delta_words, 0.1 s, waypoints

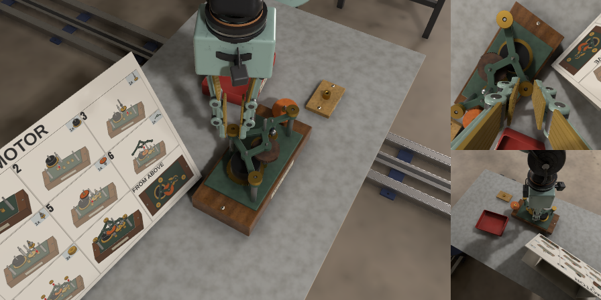R 16 689 552, 0 100 0, -100 0 7, 24. Camera 834, 0 81 58, 100 0 0

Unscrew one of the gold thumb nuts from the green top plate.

R down 1 ccw 30 close 6
